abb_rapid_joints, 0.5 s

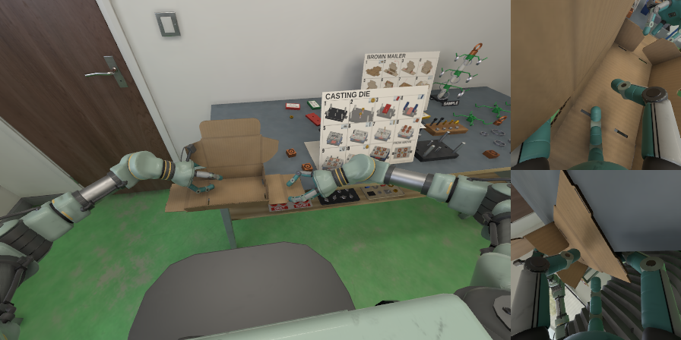R joints 57 64 -82 100 -65 47 -30, 455 -202 14, 14 80 -58, -89 -16 -43, 54, tips 0 -35 147, 31 17 147, -30 18 147. L joints 55 43 -67 93 -94 53 -101, 543 80 41, 19 -78 -59, -54 -59 60, 53, tips 0 34 147, 30 -17 146, -30 -17 147. Torso joints 326. Base. Head -8 48. Camera 99 -13 559, 66 -9 -74, -14 -99 0
T_ROB_R: MoveAbsJ [56.7,63.6,-81.8,100.4,-65.1,46.6,-29.6], vmax, fine, tool0;
T_ROB_R: g_MoveTo 54.2;
T_ROB_R: Set_thumb [0.0,-35.0,146.6];
T_ROB_R: Set_index [30.5,17.5,146.7];
T_ROB_R: Set_middle [-30.5,17.6,146.8];
T_ROB_L: MoveAbsJ [55.2,42.7,-66.7,93.3,-94.1,53.5,-101.1], vmax, fine, tool0;
T_ROB_L: g_MoveTo 53.0;
T_ROB_L: Set_thumb [0.0,34.5,146.5];
T_ROB_L: Set_index [30.2,-17.4,146.5];
T_ROB_L: Set_middle [-29.7,-17.1,147.0];
Set_torso [326.0];
Set_base [0.0,0.0,0.0];
Set_head [-8.0,47.9];

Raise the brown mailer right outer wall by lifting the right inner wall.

T_ROB_R: MoveAbsJ [72.4,64.8,-85.8,114.1,-84.7,47.0,0.5], vmax, fine, tool0;
T_ROB_R: g_MoveTo 54.1;
T_ROB_R: Set_thumb [0.0,-35.1,146.6];
T_ROB_R: Set_index [30.7,17.7,147.0];
T_ROB_R: Set_middle [-30.9,17.3,146.9];
T_ROB_L: MoveAbsJ [53.0,42.3,-66.4,91.8,-93.1,51.9,-104.7], vmax, fine, tool0;
T_ROB_L: g_MoveTo 79.9;
T_ROB_L: Set_thumb [0.0,34.7,146.6];
T_ROB_L: Set_index [27.2,-12.2,144.6];
T_ROB_L: Set_middle [-59.6,-53.2,143.0];
Set_base [0.2,0.0,0.0];
